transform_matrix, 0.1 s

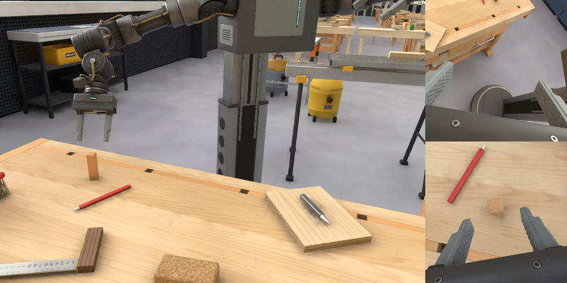R 324 -714 117, 49 -21 -85, -38 -92 1, 64. L 482 72 465, -21 -74 -63, -97 8 23, 110. Camera 1286 -767 485, -85 37 -38, 39 92 2
right matrix: 0.783 -0.383 0.489 0.324 -0.322 -0.924 -0.208 -0.714 0.531 0.005 -0.847 0.117; gripper: 0.064
left matrix: 0.123 -0.970 -0.211 0.482 -0.664 0.077 -0.744 0.072 0.738 0.231 -0.634 0.465; gripper: 0.110

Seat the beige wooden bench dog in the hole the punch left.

right matrix: 0.784 -0.383 0.489 0.330 -0.322 -0.924 -0.208 -0.717 0.531 0.005 -0.847 0.105; gripper: 0.057
left matrix: 0.124 -0.970 -0.211 0.482 -0.664 0.077 -0.744 0.072 0.737 0.232 -0.634 0.465
